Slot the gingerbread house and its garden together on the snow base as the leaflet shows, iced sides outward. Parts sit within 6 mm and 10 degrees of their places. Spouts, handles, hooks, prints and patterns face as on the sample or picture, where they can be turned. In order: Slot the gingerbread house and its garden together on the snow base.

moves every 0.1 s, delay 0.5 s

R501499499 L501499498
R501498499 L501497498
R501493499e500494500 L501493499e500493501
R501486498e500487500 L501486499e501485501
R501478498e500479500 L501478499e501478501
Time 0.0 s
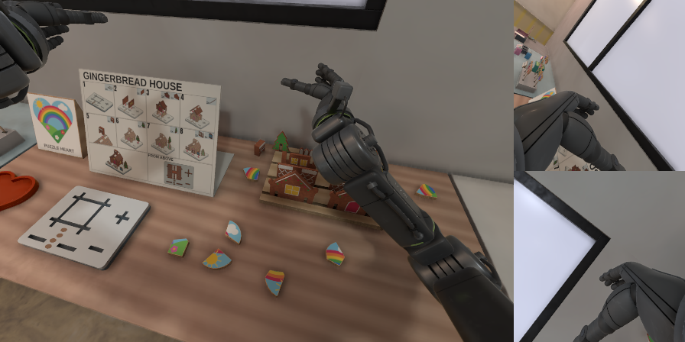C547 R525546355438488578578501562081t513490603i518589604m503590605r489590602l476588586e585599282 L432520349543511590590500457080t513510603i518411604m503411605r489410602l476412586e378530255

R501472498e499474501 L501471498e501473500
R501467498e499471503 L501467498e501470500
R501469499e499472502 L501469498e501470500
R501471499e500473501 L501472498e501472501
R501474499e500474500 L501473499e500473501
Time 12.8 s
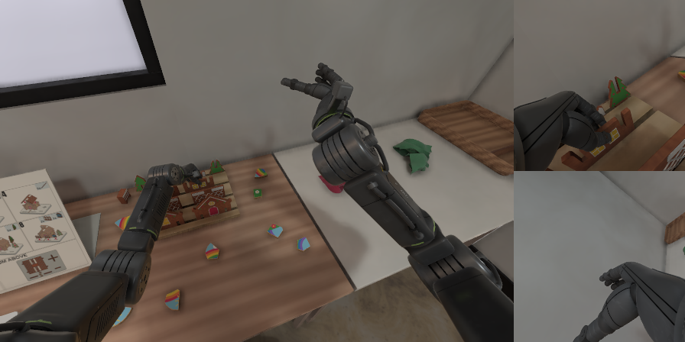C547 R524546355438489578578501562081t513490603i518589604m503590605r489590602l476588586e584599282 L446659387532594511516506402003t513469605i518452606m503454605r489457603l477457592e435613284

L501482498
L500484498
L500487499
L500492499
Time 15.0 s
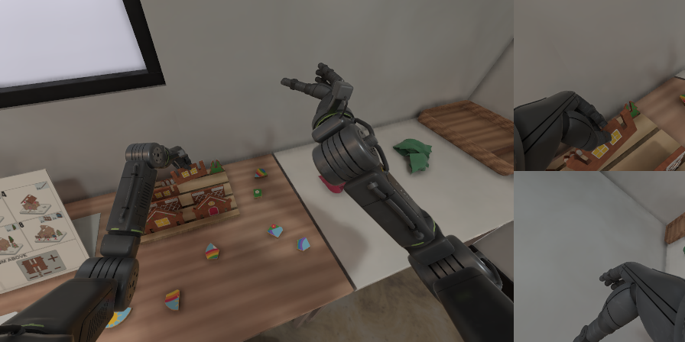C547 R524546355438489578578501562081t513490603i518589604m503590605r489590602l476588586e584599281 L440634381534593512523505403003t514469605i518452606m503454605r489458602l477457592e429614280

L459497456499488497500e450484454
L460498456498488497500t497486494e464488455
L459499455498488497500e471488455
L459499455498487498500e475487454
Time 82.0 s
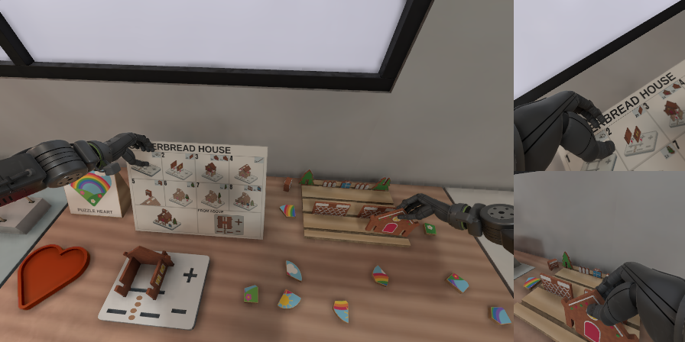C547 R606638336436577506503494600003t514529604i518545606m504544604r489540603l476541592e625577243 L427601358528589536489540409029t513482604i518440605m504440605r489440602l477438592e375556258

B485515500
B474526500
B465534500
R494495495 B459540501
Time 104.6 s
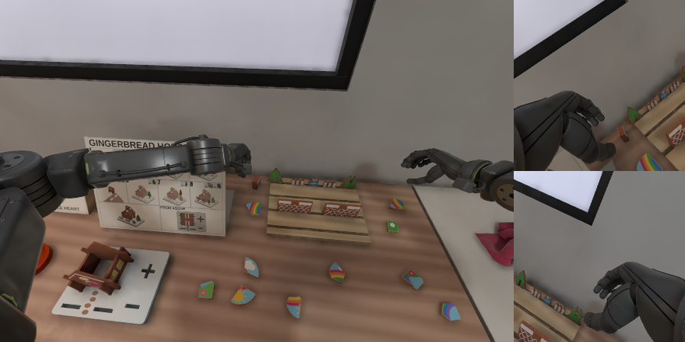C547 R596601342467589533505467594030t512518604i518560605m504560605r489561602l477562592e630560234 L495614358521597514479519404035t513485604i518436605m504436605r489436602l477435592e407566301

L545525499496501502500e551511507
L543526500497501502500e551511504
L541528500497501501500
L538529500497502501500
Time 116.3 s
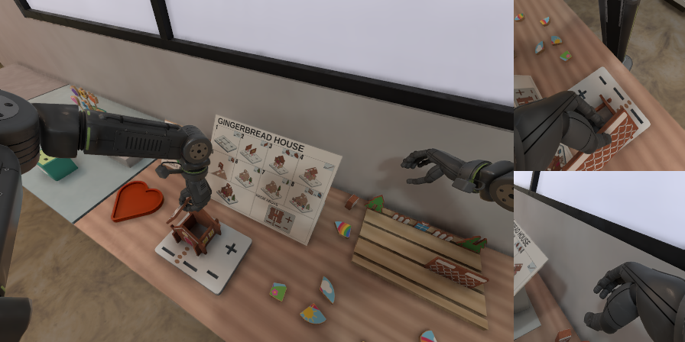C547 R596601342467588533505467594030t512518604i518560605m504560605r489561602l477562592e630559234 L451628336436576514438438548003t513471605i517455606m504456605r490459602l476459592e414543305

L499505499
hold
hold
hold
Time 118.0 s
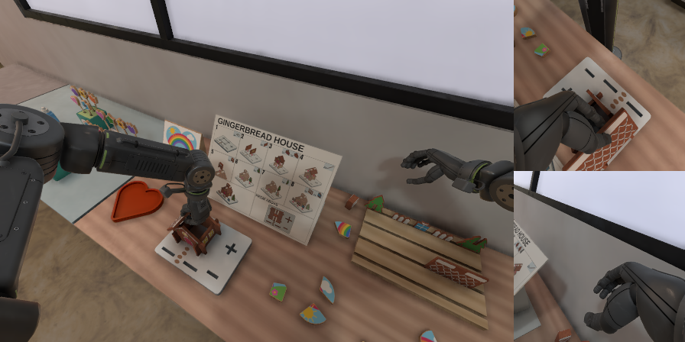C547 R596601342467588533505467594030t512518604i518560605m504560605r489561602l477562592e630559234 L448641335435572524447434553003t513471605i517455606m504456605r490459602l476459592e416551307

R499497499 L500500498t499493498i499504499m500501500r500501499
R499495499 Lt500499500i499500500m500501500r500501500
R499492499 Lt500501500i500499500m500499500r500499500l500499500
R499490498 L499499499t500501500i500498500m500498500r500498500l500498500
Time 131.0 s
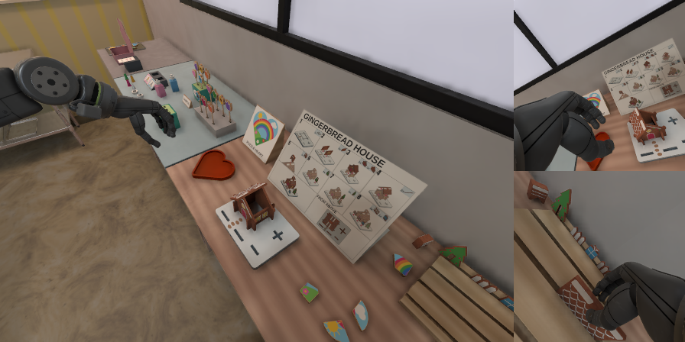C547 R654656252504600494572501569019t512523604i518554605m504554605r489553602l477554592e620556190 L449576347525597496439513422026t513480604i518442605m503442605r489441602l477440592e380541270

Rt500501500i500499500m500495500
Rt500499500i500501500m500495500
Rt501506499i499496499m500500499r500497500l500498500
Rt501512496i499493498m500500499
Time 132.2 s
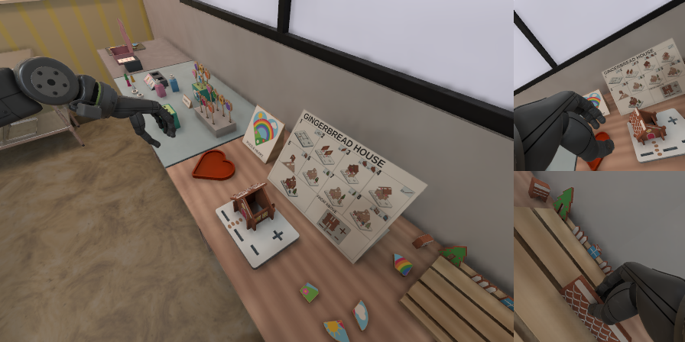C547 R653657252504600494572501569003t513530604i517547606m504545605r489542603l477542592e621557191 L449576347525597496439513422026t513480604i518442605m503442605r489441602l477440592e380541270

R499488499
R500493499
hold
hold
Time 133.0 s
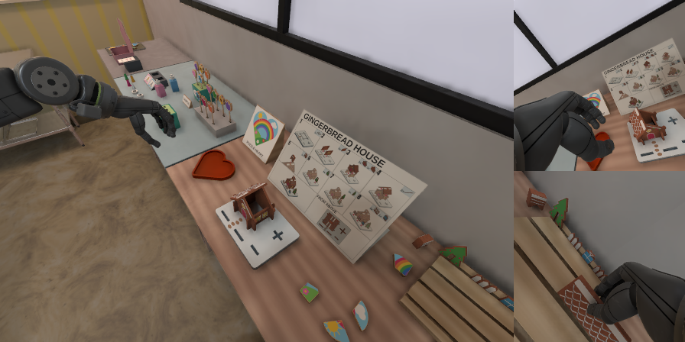C547 R653650252504600494572501569003t513530604i518546606m503545605r489541603l477542592e620551189 L449576347525597496439513422026t513480604i518442605m503442605r489441602l477440592e380541270

R486492507499496501500
R477490513499493502500t499514495
R469489519498490502500
R463489525498488503500
R461490529497487503500
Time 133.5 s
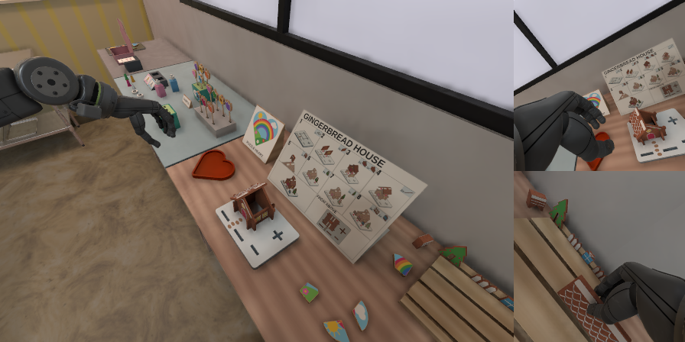C547 R653649252504600494572501570003t513530604i518546606m503545605r489541603l477542592e620551189 L449576347525597496439513422026t513480604i518442605m503442605r489441602l477440592e380541270

R460491533497486503500
R461491535497485503500
R461491538497485504500
R461491541497485504500
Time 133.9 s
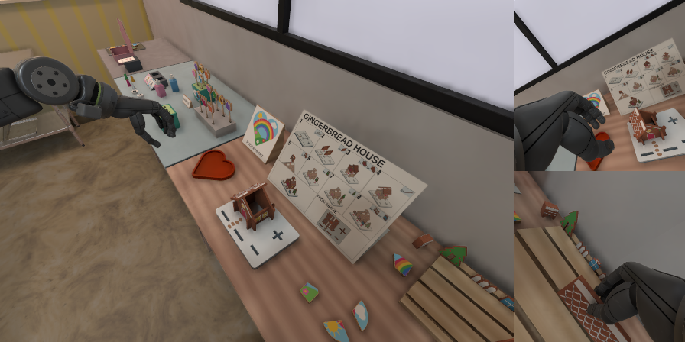C547 R647646256503600493567503574003t513530604i518546606m503545605r489541603l477542592e620548190 L449576347525597496439513422026t513480604i518442605m503442605r489441602l477440592e380541270

R461492543497485503500
R461493545497485503500
R460493544497485503500
R458493543497485502500
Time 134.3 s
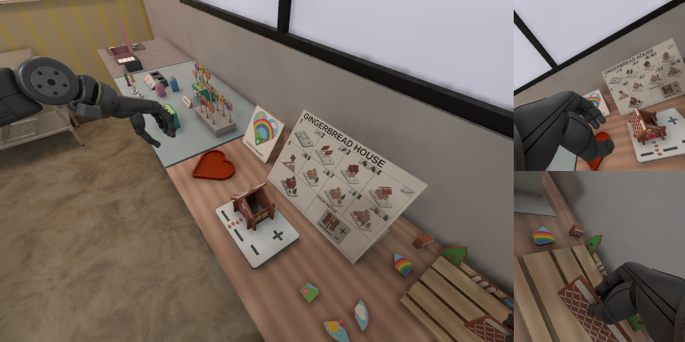C547 R633643267501599489554508584003t513530604i518546606m503545605r489541603l477542592e623546197 L449576347525597496439513422026t513480604i518442605m503442605r489441602l477440592e380541270

R455493540497486502500
R453493537497487502500
R451494533497487502500
R449494531497487502500
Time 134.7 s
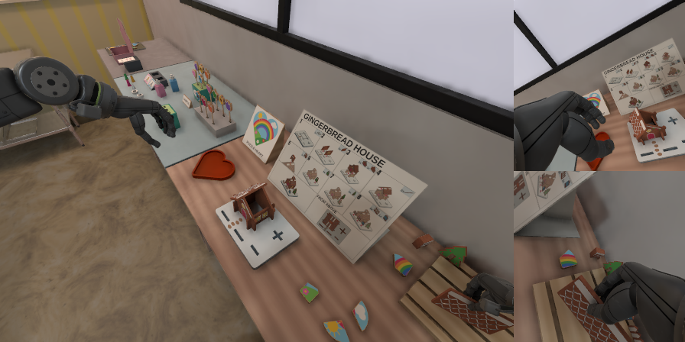C547 R620641282499599485537514592003t513530604i518546606m503545605r489541603l477542592e628549208 L449576346525597496439513422026t513480604i518442605m503442605r489441602l477440592e380541270

R448495527497487501500
R448494523497488501500
R449494519497488501500
R450495515497488501500e490510544
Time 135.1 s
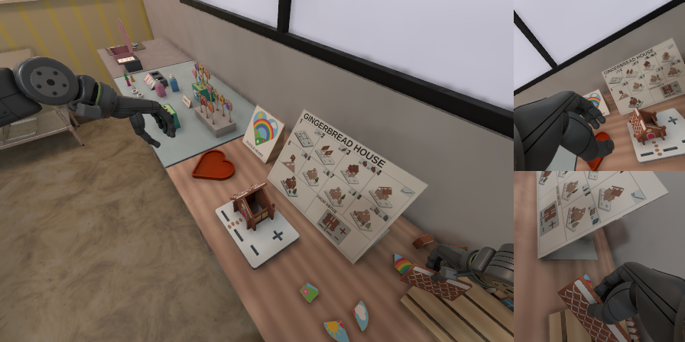C547 R605639296500598481521519596003t513530604i518546606m503545605r489541603l477542592e630555222 L449576346525597496439513422026t513480604i518442605m503442605r489441602l477440592e380541270

R449495514497487501500e487511545
R448495514497487501500e484509547
R447495515496487501500
R447495517496486500500
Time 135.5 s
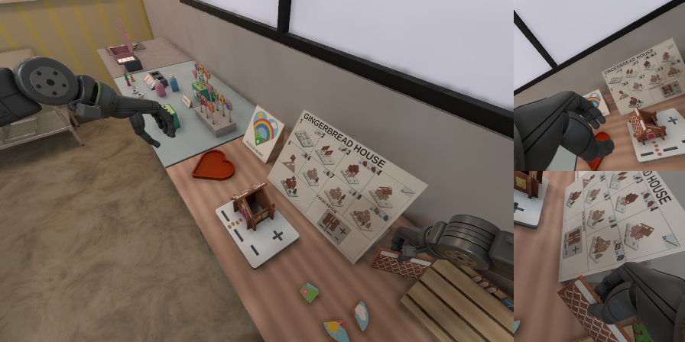C547 R588637306501597477506523597003t513530604i518546606m503545605r489541603l477542592e630562237 L449576346525597496439513422026t513480604i518442605m503442605r489441602l477440592e380541270

R448495520496486500500
R448495522496485500500
R449495525496485500500
R450495527496485500500
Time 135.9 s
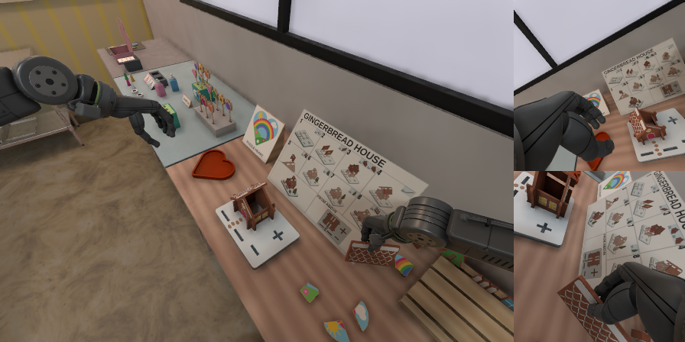C547 R571635311504596474491526596003t513530604i518546606m503545605r489541603l477542592e626565252 L449576346525597496439513422026t513480604i518442605m503442605r489441602l477440592e380541270

R451495529496486500500e458500545
R451496529496486500500t498514495i499490496m501499499r501496498
R450496530497486500500
R450496530497486499500
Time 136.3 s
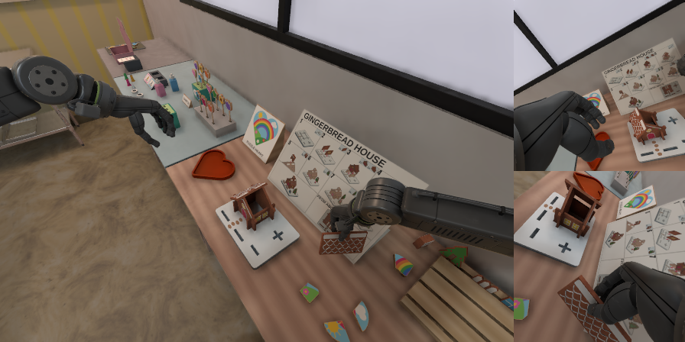C547 R553634318509595470476532592003t513530604i518546606m503545605r489541603l477542592e617569269 L449576346525597496439513422026t513480604i518442605m503442605r489441602l477440592e380541269

R451497530497486499500
R453497529497486499500e444494529
R454498529497486499500e439491527
R456499528498487499500e438494522
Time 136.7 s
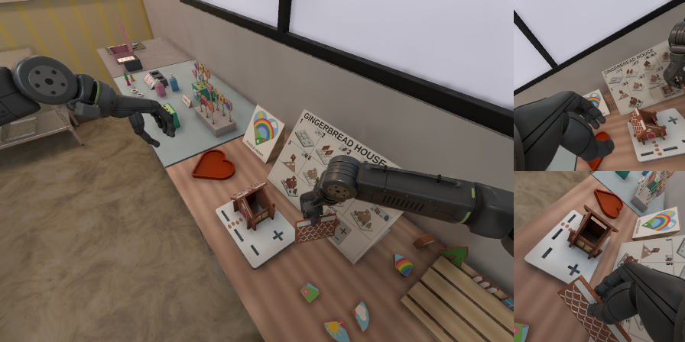C547 R536632328515593466460537584003t513530604i518546606m503545605r489541603l477542592e603569285 L449576346525597496439513422026t513480604i518442605m503442605r489441602l477440592e380541269

R459501526498488499500e440498515
R464504522498489499500e443503509
R473507517499491499500
R482510511500494499500
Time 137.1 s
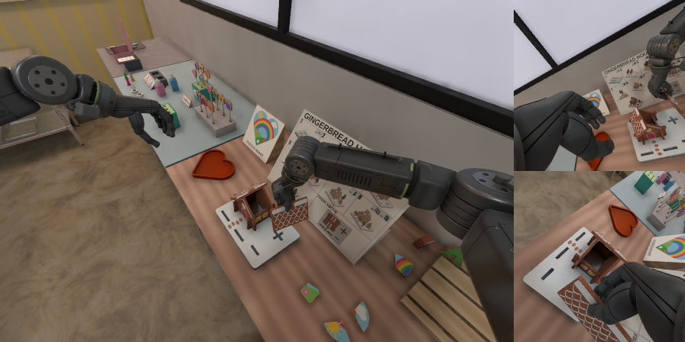C547 R519631339522591465447541574003t512530604i518546606m504545605r489541603l477542592e585570296 L449576346525597496439513422026t513480604i518442605m503442605r489441602l477440592e380541269

R491509505
R497507502
R501504500
R502502499500500500500
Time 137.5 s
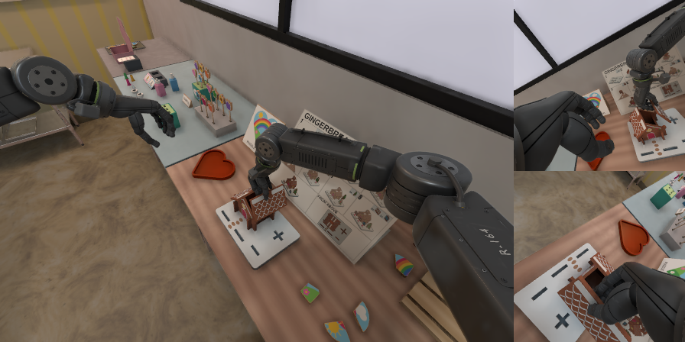C547 R505632348529589465438545564003t512530605i518546606m504545605r489541603l477542592e564568302 L449576346526597496439513422026t513480604i518442605m503442605r489441602l477440592e380541269

hold
hold
hold
hold
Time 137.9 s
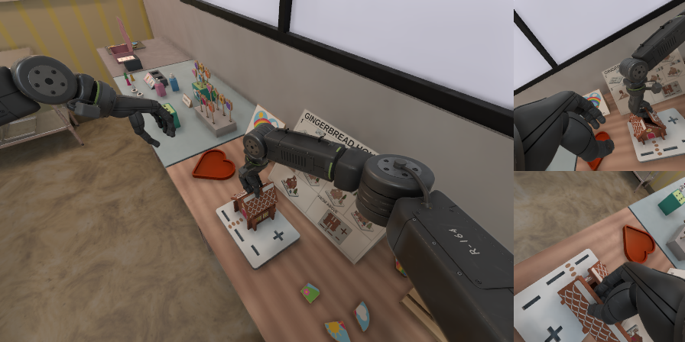C547 R500635351531589466435546560003t512530605i518546606m504545605r489541603l477542592e555570303 L449576346526597496439513422026t513480604i518442605m503442605r489441602l477440592e381541269

hold
R503498498t499514495m500499500r501495497
hold
hold
hold
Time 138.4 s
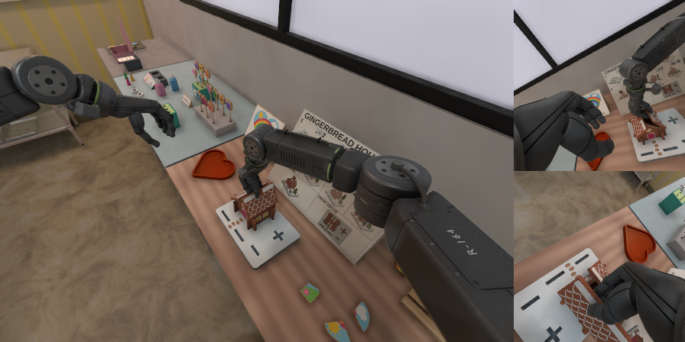C547 R500636351531589466435546560003t512530605i518546606m504545605r489541603l477542592e555570302 L449576346526597496439513422026t513480604i518442605m503442605r489441602l477440592e380541269

hold
R502499498502501501500
R503500497504502503500
R503501496504502503500
R502502496503501502500
R502503497
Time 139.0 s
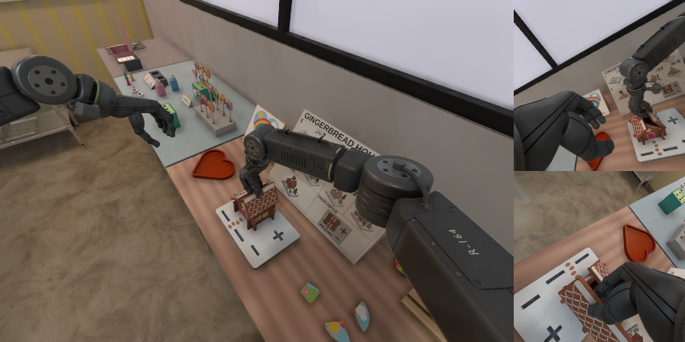C547 R500635351531589466435546560003t513530605i518546606m504545605r489541602l477542592e555570302 L449576346526597496439513422026t513480604i518442605m503442605r489441602l477440592e380541269

R501504498
R501505499
R501505499
R501504499
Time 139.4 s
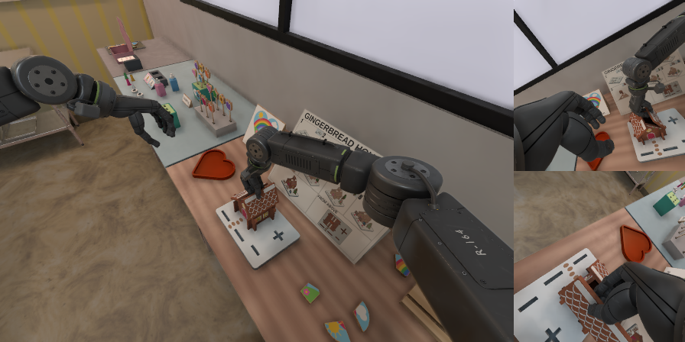C547 R500636351529591469435542563003t513530605i518546606m504545605r489541602l477542592e559570302 L449576346526597496439513422026t513480604i518442605m503442605r489441602l477440592e380541269

R501504498
R501504498
R501504498
R501503499
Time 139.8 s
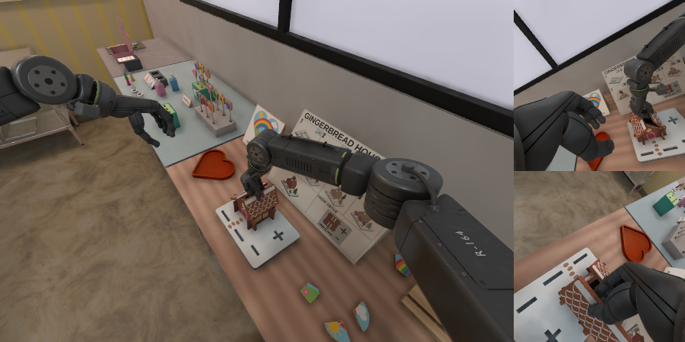C547 R500637351529591470435542563003t513530605i518546606m504545605r489541602l477542592e559571302 L449576346526597496439513422026t513480604i518442605m503442605r489441602l477440592e380541269

hold
hold
hold
Rt500511497i499492497r501497499
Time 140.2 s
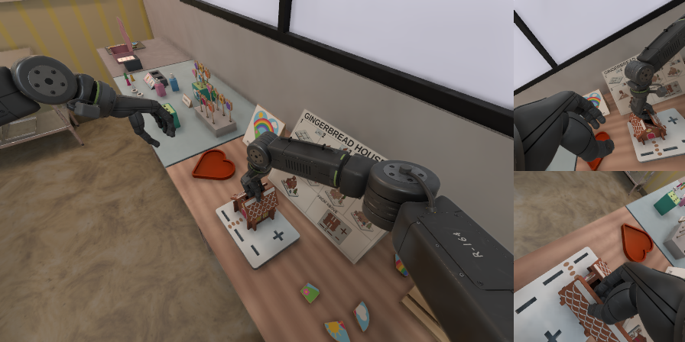C547 R500639351528591469435542563003t513530605i518546606m504545605r489541602l477542592e559572302 L449576346526597496439513422026t513480604i518442605m503442605r489441602l477440592e380541269

Rt500504499i499497499m500499500r500499500
Rt500499500i500501500m500501500r500501500l500501500
Ri500502500m500502500l500502500
Rt500499500i500502500m500503500r500502500l500503500
Rt500498500i500502500m500503500r500503500l500503500
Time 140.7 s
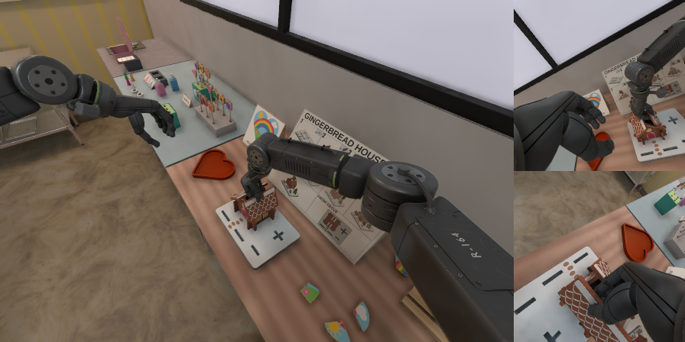C547 R500640351528591470435542563003t513530605i518546606m504545605r489541602l477542592e558573302 L449576346526597496439513422026t513480604i518442605m503442605r489441602l477440592e381541269

Rt500495500i500507500m500507500r500507500l500507500
Rm500508500r501508500l499511500
Rm500509501r501507499l500507500
Rm499508501r500507500l500507500
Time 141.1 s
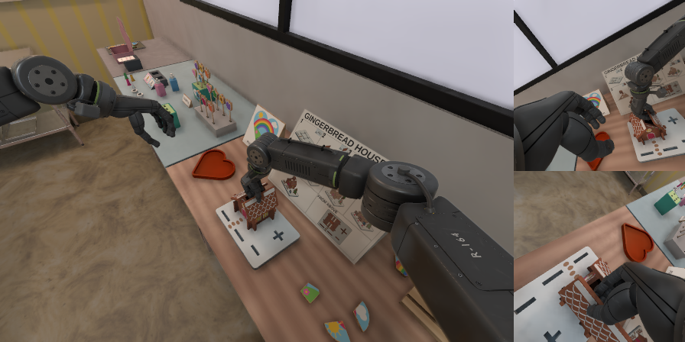C547 R500640351529591470435542563007t513528605i518548606m504546605r489542602l477543592e558573302 L449576346526597496439513422026t513480604i518442605m503442605r489441602l477440592e380541269

Rm499508501
hold
R500501499500500501500t500501500m499508502
R501501499502500502500m499508502
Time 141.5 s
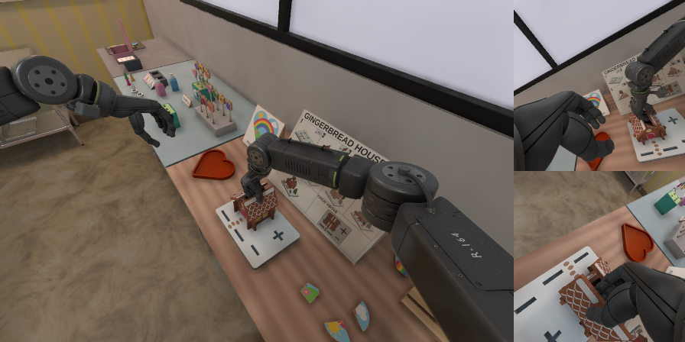C547 R500640351528591470435542563015t513524605i518553606m504550604r489549602l477551592e558573302 L449576346526597496439513422026t513480604i518442605m503442605r489441602l477440592e380541269

R502502498504500503500m500509502
R503502498507500505500m500508502
R503501497510500507500m500507502
R502500498510500507500
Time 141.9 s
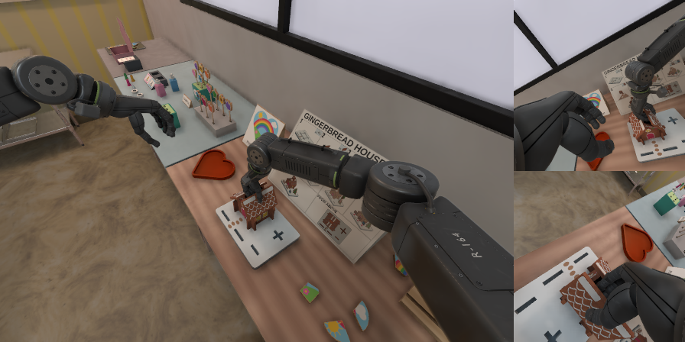C547 R500640351528591470434541563019t513523605i518555606m503553604r489555602l477557592e558573302 L449576346526597496439513422026t513480604i518442605m503442605r489441602l477440592e380541270

R501498499508500506500
R499496500m500503501
R498495502502500502500m500502501
R497495504m500501501
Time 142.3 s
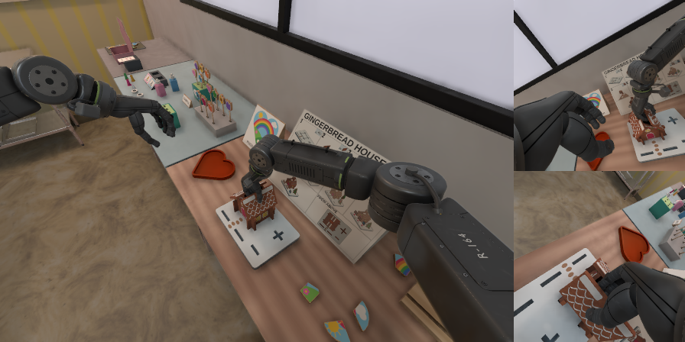C547 R500640351525593474433536565020t513524605i518555606m503556605r489556602l477557592e562573302 L449576346526597496439513422026t513480604i518442605m503442605r489441602l477440592e380541270

R496495506
R495495506m500499500
R495496507m500500499
R495496508m500499499
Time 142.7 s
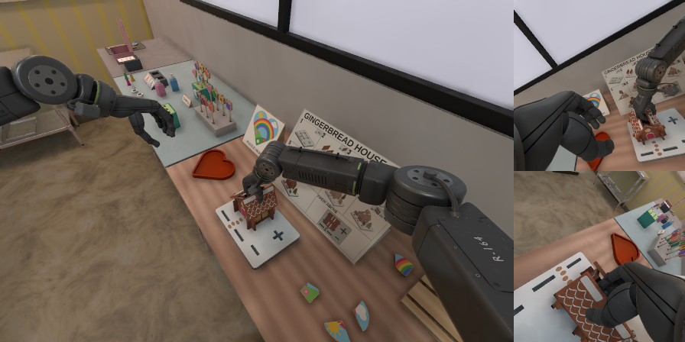C547 R500640351518597484431524568021t513524605i518555606m503559606r489556602l477557592e568574300 L449576346526597496439513422026t513480604i518442605m503442605r489441602l477440592e380541269

R494496508
R495497507
R496497505m500499500
R498496503
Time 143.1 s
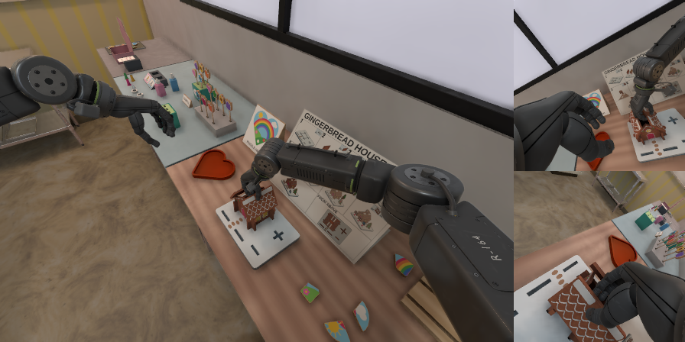C547 R499638353518597485431523568020t513524605i518555606m503558607r489556602l477557592e567573301 L449576346526597496439513422026t513480604i518442605m503442605r489441602l477440592e380541269

R499494502m500499500
R501489501
R503484501501501501500
R510479497501503502500e515487501
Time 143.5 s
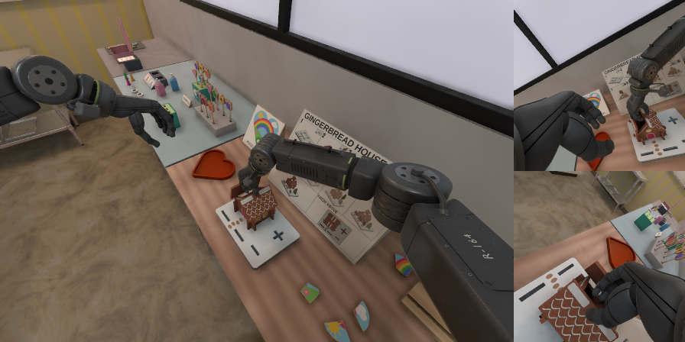C547 R497637356518597484431524568020t513524605i518555606m503557606r489556602l477557592e563573301 L449576346526597496439513422026t513480604i518442605m503442605r489441602l477440592e380541269

R519476494502505503500
R530477487502506505500
R538479483502507506500
R543481479502508507500
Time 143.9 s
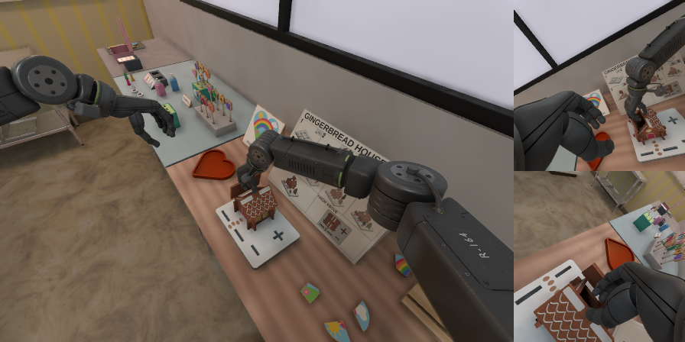C547 R496635358518597484431524568019t513524605i518555606m503556606r489556602l477557592e561572302 L449576346526597496439513422026t513480604i518442605m503442605r489441602l477440592e380541269

R546482477503509507500
R547483476503509507500
R548484475504509506500e555493470
R549485475504509506500
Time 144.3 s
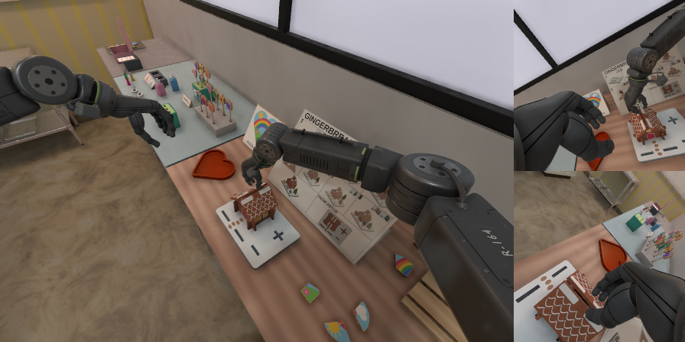C547 R501628356514598486433520572019t513524605i518555606m503556606r489556602l477557592e570568301 L449576346526597496439513422026t513480604i518442605m503442605r489441602l477440592e381541269

R550486475504510506500
R551486475504510507500
R551486474504510507500
R551486474504509506500
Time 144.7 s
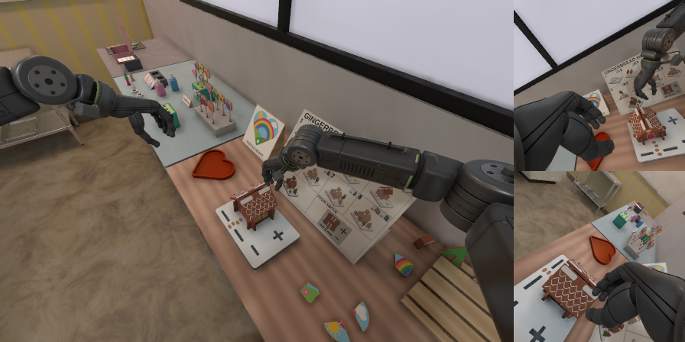C547 R515622350505599489440512579019t513524605i518555606m503556606r489556602l477557592e589566294 L449576346526597496439513422026t513480604i518442605m503442605r489441602l477440592e380541269

R552487475505509506500
R552487477505509506500
R552487479505510505500
R552487481505510505500
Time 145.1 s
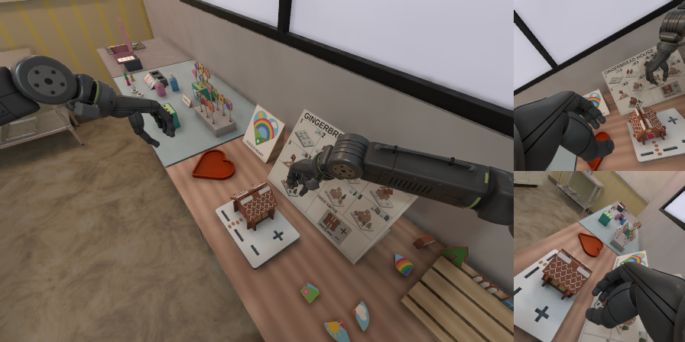C547 R531617342496600494448503586019t513524605i518555606m503556606r489556602l477557592e607564282 L449576346526597496439513422026t513480604i518442605m503442605r489441602l477440592e380541269

R551487484505509505500
R552488485505509505500
R552489485506509504500
R553489484506509504500
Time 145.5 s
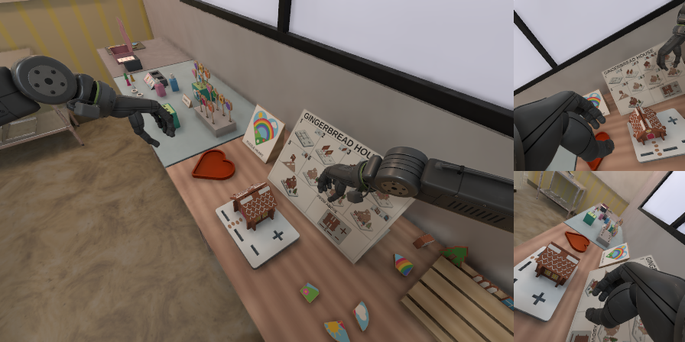C547 R548612334488599502458494591019t513524605i518555606m503556606r489556602l477557592e621563264 L449576346526597496439513422026t513480604i518442605m503442605r489441602l477440592e380541269

R553489482506509504500
R553490479506509504500
R552490476506509503500
R550490473507509503500e496488449
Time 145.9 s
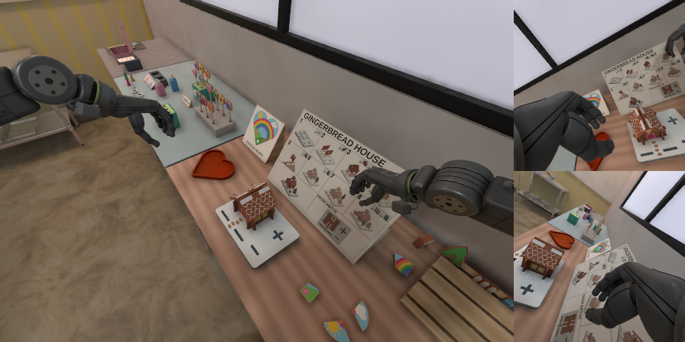C547 R566608329483598509469486594019t513524605i518555606m503556606r489556602l477557592e628559245 L449576346526597496439513422026t513480604i518442605m503442605r489441602l477440592e380541270

R547490471507509503500e492490450
R544491469507509503500
R541492468506509503500
R537494467506508503500
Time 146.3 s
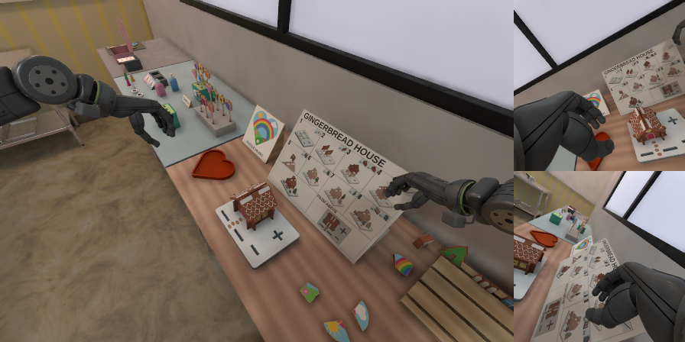C547 R584604323479596518481478595019t513524605i518555606m503556606r489556602l477557592e631555227 L449576346526597496439513422026t513480604i518442605m503442605r489441602l477440592e380541270

R532496468506508503500
R526499472506507502500
R519501478504506501500
R512503485503504501500
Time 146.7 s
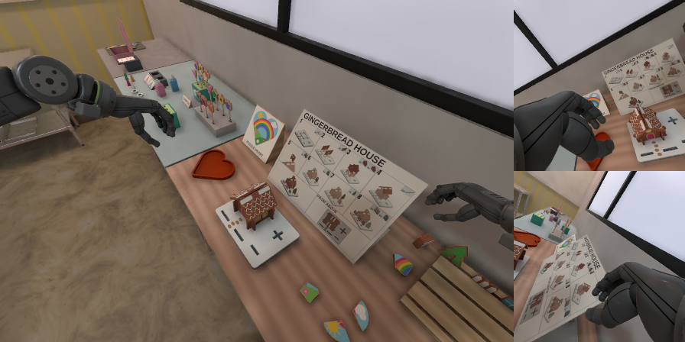C547 R600601315478593529492469595019t513524605i518555606m503556606r489556602l477557592e628551209 L449576346526597496439513422026t513480604i518442605m503442605r489441602l477440592e380541270

R506504491
hold
hold
hold
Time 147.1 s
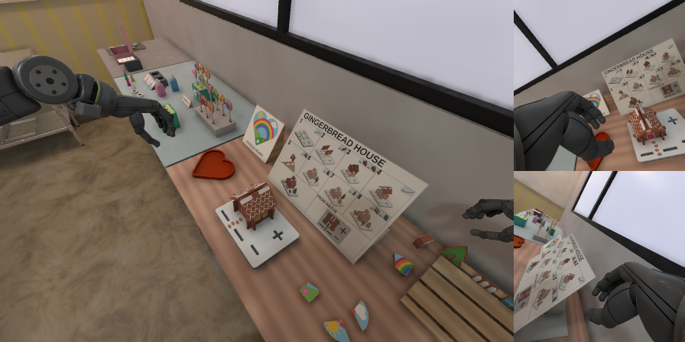C547 R612599304478590537502462593019t513524605i518555606m503556606r489556602l477557592e623549195 L449576346525597496439513422026t513480604i518442605m503442605r489441602l477440592e380541270

hold
R500499499
hold
B499499496
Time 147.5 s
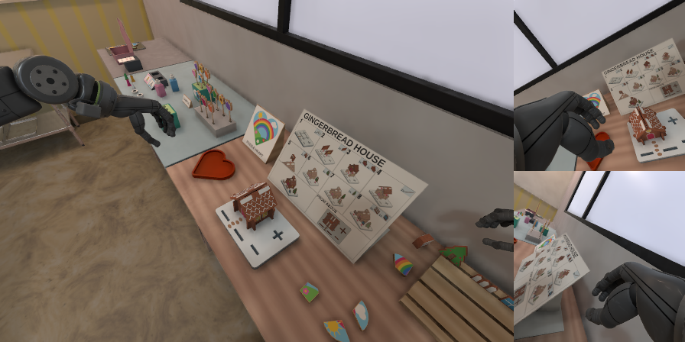C547 R615601301479589541506460591019t513524605i518555606m503556606r489556602l477557592e621552191 L449576347525597496439513422026t513480604i518442605m503442605r489441602l477440592e380541270

B498497489
B497495480
B496493472
B495491465
B493489458
B492488450
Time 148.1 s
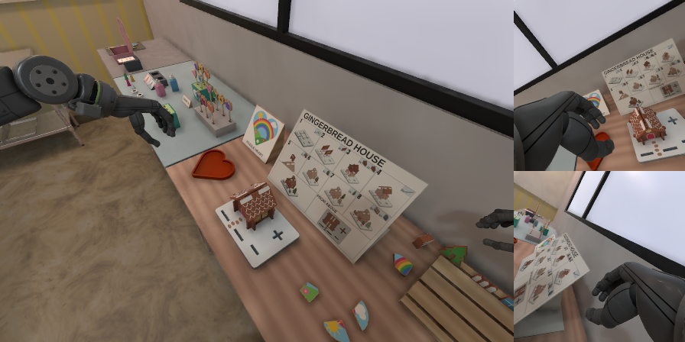C547 R615601301479589540505460591019t513524605i518555606m503556606r489556602l477557592e621552190 L449576346526597496439513422026t513480604i518442605m503442605r489441602l477440592e380541270

B490486443
B490485437
B489484432
B488483427
